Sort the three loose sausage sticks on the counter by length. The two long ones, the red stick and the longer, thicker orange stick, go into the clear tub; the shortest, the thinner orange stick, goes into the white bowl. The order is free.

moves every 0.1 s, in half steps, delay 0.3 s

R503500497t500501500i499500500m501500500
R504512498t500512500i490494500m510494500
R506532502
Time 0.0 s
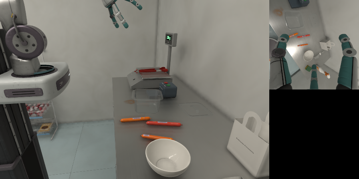C522 R494493420561576523566467433120t500431623i559534623m441534623e407439387

R510556506501498498500t500511499i491495499m509495499
R515578507503498497500t500507499i491495499m509495499
R515594507501498498500t500506500i490494500m510494500
R512604507500498503500t500505500i489494500m510494500
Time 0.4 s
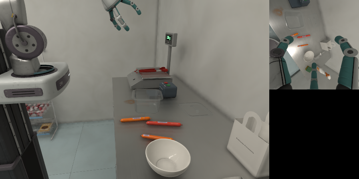C522 R494498420561576523567467433103t500442624i550529624m450529624e408438387

R510608506498498506500t500505500i489494500m511494500
R510608506498498509500t500506500i490494500m510494500
R509608505498500509500t500508500i490494500m510494500
R507610504t500509500i491495500m509495500
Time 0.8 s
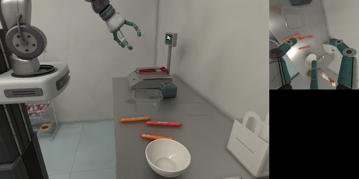C522 R497518422561576524567467434081t500449623i539523623m460523623e419439391

R507610504500498500500t500509500i496497500m504497500
R506608505501498496500t500511500i496498500m504498500
R506608505502498494500t500501500
R506610502504500493500t500504499i492495498m508495498
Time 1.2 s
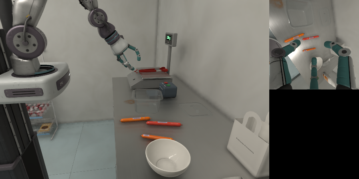C522 R499541424557579523569469435058t500459623i528516623m471517623e439444400

R506610502506500487500t500505500i499500500m501499500
R505610504508500481500t500505500
R506610505512498473500t500504501
R509610505514500468500t500502500
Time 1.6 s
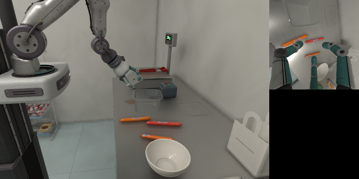C522 R501565426560576525568467435047t500465623i524514623m476514623e461461409

R509602505512500473500
R509590505507500485500
R510572503
R509552502
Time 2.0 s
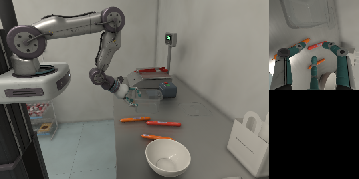C522 R503588427573561531562460432046t500470623i525515623m475515623e478495417

R507528501
R503510500
hold
hold
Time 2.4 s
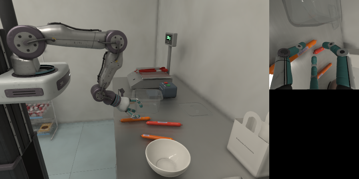C522 R505602429575558532560459432046t500471623i525515623m475515623e480515418

hold
R500498497500500500500
R500498494
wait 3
R494508498
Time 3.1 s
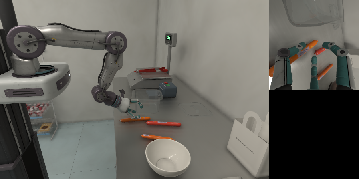C522 R506603429575558532561459432046t500471623i525515623m475515623e480516418

R490518499500498500500
R492528501
R493532499
R496528499
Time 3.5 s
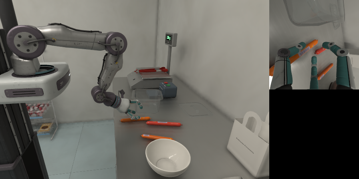C522 R505604429575558532561459432046t500471623i525515623m475515623e480516418

R497520497
R497514497502500501500
R498510496503502503500t500501500i499500500m501500500
R497508495504504501500t500504500i495497499m505497499
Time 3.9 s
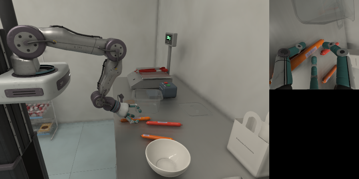C522 R504610429575558533561459432046t500471623i525515623m475515623e479523418

R497504495504504501500i496498500m504498500
R497504497505504504500t500504500i496498500m504498500
R497504497505504504500i498499500m502499500
R497504497504504501500t500506498i492496497m506496498
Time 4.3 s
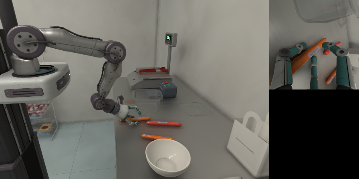C522 R504612429575558533560461430040t500473623i523514623m477513623e479525418

R497504497504504501500t500510497i487493495m511494496
Rt500510497i487493495m511494496
Rt500507498
Rt500504499i498499500m504498499
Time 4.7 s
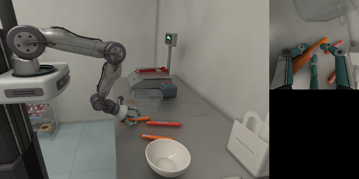C522 R503612429575558533559464428032t500477622i520512622m482510622e478526418

Rt500503499i501501501m503498499
Rt500504499i500500501m504497499
R500500497500500500500t500503499i501501501m503498499
Rt500502500i502501502m501499500
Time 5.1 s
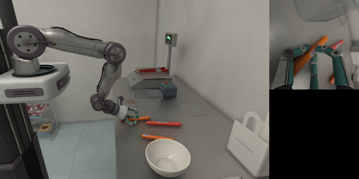C522 R503613429575558533559465427018t500481621i510506619m486508621e478526418

Ri502501501
hold
Rt500504499i499500500m503498499
R500492497
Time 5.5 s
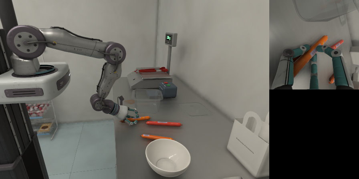C522 R503613429575558533559465427019t500481622i512507621m486508621e478526418

R500482497
R501464498
R502444501m505497498
R504426508503498500500
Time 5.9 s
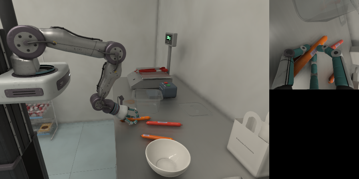C522 R503612429575558533559465427019t500482622i512507621m486508622e478526418

R510412519t500504499i499499500
R517408533504496501500t500505499i497498499m507496497
R523412553506494502500t500506498i496498498m508496496
R527418570506490505500t500507497i496497497m509495495
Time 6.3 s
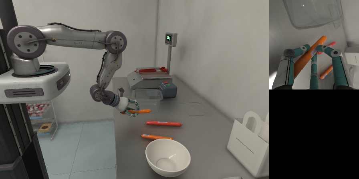C522 R504599430574558534559466427019t500482622i511507621m486508622e479515419

R528420578502490510500t500509496i495497497m510494495
R524430577500490513500t500509496m511494494
R520446576498490514500
R516468565499492510500
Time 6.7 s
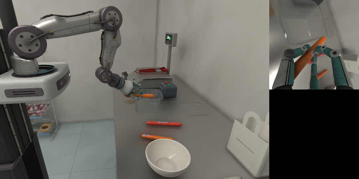C522 R509581443571559539564470429016t500482622i509505619m486508622e475494423

R513486550500494506500m511494494
R508498530500496503500
R503500513
R500500500500498500500
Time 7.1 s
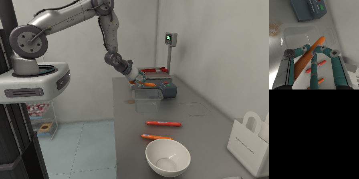C522 R513572458563565543571475434015t500483622i508505619m487508622e467479426

Rt500509496i497499499
hold
hold
R504512501495498506500
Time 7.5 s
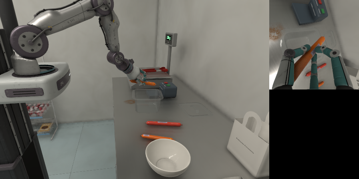C522 R514572461562566543572475435015t500483622i508505619m487508622e466480427

R509526505488496511500
R514538509482494516500
R515548510479492519500
R518554513478492520500
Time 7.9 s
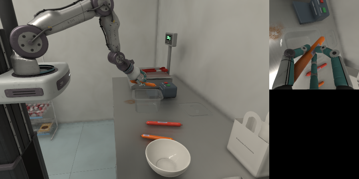C522 R515574462560569542573476436015t500483622i508505620m487508622e466480427

R518556513476490522500
R515558510479492519500
R512558507483492517500i498500499m512493494
R506552505488494511500
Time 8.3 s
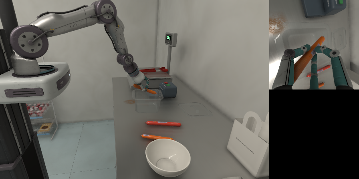C522 R518585465547582533580477444015t500483622i508505620m487508622e468487429

R503540503494496508500
R501528498t500508496i499501500m510495495
R500518497499500502500t500505498i501501501m506497497
R500510497t500502499i500501500m502499499
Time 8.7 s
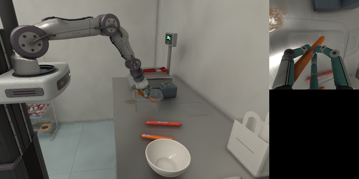C522 R520597467536590525585480451015t500483622i508505620m487508622e471499431

Rt500499500m499500500
Rt500497500i502501500m498501500
Rt500495500i504503500m496502500
Rt500492500i511506502m492505500
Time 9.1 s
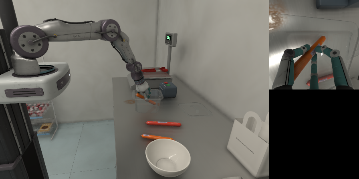C522 R521601467535591525585481451017t500482622i509505620m486508622e471505432

Ri511506503m493504501
Rt500497501i509505503
Ri506503502
hold
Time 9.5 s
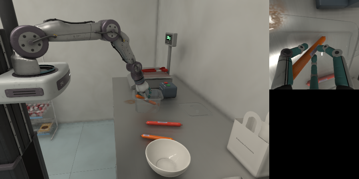C522 R521601467535591525585481451030t500475623i515509621m481511622e472505432

hold
R498478493
R496456489501500498500t500497500i504502500m497502500
R497432479504502495500
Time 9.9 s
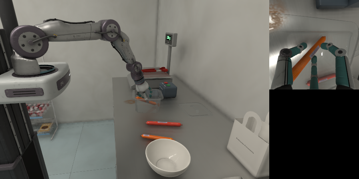C522 R521601467535591525585481451039t500474623i522513623m477513623e472505432

R498420465506506492500
R508422441511510483500
R516436419515514476500
R521462403519518469500
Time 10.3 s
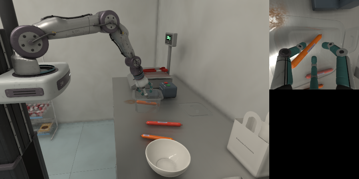C522 R520591464537589526584479450044t500471624i525514623m475514623e471496430

R525486393520522464500
R523504386517522464500
R520512386511522468500
R514518387507524472500
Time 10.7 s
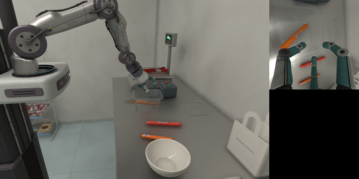C522 R523580448556577530573471438046t500471624i526515623m474515623e471483422

R510522386506524477500
R504526386503524484500
R499530389499524492500
R493538393498524496500
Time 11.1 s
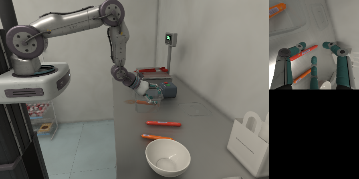C522 R527582426576561524554462425046t500471624i526515623m474515623e478489412

R494546398498522499500
R498552415498520499500
R500556435498514499500
R502552460499508502500
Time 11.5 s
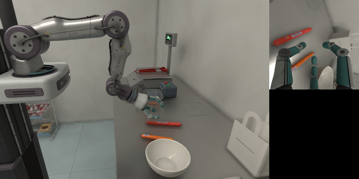C522 R527590403582556510538459417046t500471624i526515623m474515623e484499400

R507540480499504502500
R505520491
hold
hold
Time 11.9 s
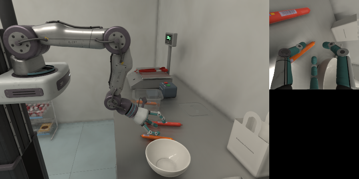C522 R527601392583556502531459414046t500471624i526515623m474515623e486511391

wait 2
R497510497
R497520497
R497528497
R497532497
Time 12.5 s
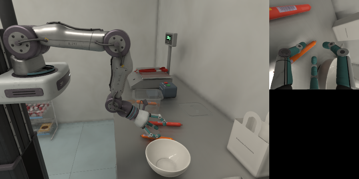C522 R528602392583556502531458414046t500471624i526515623m474515623e486513391

R498528499
R498520499
R496514499503502500500
R496510499t500503500i497498500m503498500
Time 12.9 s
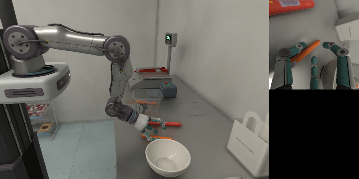C522 R528608392583556502530458414046t500471624i526515623m474515623e485519391

R496506499506504500500t500505499i495497499m505497499
R497506497506504500500t500508498i490494497m509495497
R497506497506504500500t500512496i486492495m513492495
R497504497504504501500
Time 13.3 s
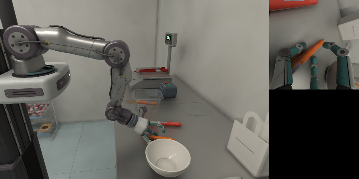C522 R527611392583556502530459414045t500472623i526515623m475515623e485523391

R496502499504504501500t500508498i491495497m508495497
R496502499506504500500i496498500m504498500
Rt500501501i502501502m500500502
hold
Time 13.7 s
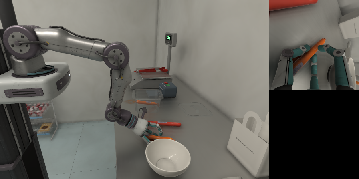C522 R527613392583556502527463411019t500483620i513508619m486508619e485524391

Rt500502500i502501501m501499500
Rt500504499i499500500m502498499
Rt500505498i497498499m504498498
Rt500505497i496498498m505497497
